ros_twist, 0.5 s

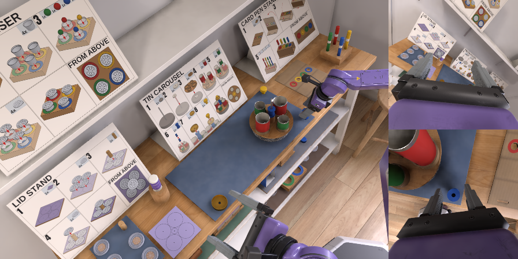R 329 -488 52, 43 -10 -90, -23 -97 0, 53. L 518 183 478, 83 -49 -26, -35 -83 44, 94. Camera 423 466 1173, 24 -57 -79, -97 -20 -15

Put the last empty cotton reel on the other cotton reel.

right_twist: {linear: {x: 0.000, y: 0.000, z: 0.012}, angular: {x: 0.00, y: 0.00, z: 0.00}}
right_gripper: {position: 0.018}
left_twist: {linear: {x: 0.000, y: 0.000, z: 0.000}, angular: {x: 0.00, y: 0.00, z: 0.00}}
left_gripper: {position: 0.094}
